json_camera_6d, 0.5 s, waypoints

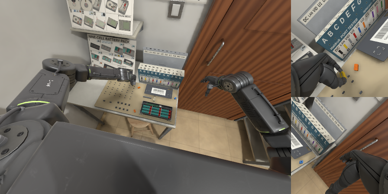R 356 -56 586, 0 50 87, 7 -87 50, 81, tips 13 -10 103, 18 89 104, 3 89 105, -11 90 102, -24 88 86. L -97 -110 792, -2 53 85, -40 78 -49, 8, tips 13 -24 104, 13 -52 106, 6 -37 55, -8 -34 50, -18 -33 45. Base. Head 12 60. Camera 695, 0 -50 -87
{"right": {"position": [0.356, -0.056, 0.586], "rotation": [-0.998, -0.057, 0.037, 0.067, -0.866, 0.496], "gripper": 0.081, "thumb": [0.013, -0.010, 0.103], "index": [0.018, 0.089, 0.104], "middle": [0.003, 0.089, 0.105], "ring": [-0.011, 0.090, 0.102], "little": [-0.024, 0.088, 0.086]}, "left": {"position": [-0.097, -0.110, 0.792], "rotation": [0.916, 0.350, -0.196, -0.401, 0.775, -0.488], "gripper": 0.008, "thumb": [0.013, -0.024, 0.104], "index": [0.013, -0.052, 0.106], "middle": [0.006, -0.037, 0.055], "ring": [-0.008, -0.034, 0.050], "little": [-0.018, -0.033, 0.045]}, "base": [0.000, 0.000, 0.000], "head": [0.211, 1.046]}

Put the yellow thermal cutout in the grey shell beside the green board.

{"right": {"position": [0.357, -0.056, 0.586], "rotation": [-0.998, -0.057, 0.036, 0.067, -0.865, 0.496], "gripper": 0.081, "thumb": [0.013, -0.010, 0.103], "index": [0.018, 0.089, 0.104], "middle": [0.003, 0.089, 0.105], "ring": [-0.011, 0.090, 0.102], "little": [-0.024, 0.088, 0.086]}, "left": {"position": [0.052, -0.006, 0.730], "rotation": [0.283, 0.833, -0.476, -0.942, 0.146, -0.304], "gripper": 0.000, "thumb": [0.014, -0.033, 0.102], "index": [0.015, -0.041, 0.103], "middle": [0.006, -0.038, 0.053], "ring": [-0.008, -0.034, 0.048], "little": [-0.018, -0.034, 0.044]}, "base": [0.000, 0.000, 0.000], "head": [0.210, 1.046]}
